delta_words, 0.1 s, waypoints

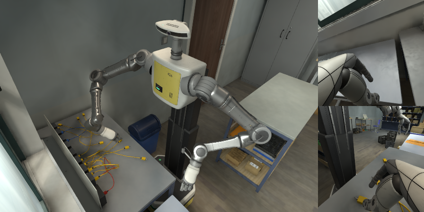R -261 1081 1015, 26 86 43, 86 0 -51, 18, tips 15 27 134, 17 75 136, 7 47 80, -11 43 71. L 181 1028 612, -17 98 5, 30 0 95, 18, tips 15 -27 135, 16 -75 136, 7 -47 80, -11 -43 72. Base. Camera 1146, 3 61 79, 100 -4 0

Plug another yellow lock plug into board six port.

R down 11 tipaway 0 close 1t500500500i500500500m500500500r500500500 L left 1 away 1 open 1t500500500i500500500m500500500r500500500 B500500500
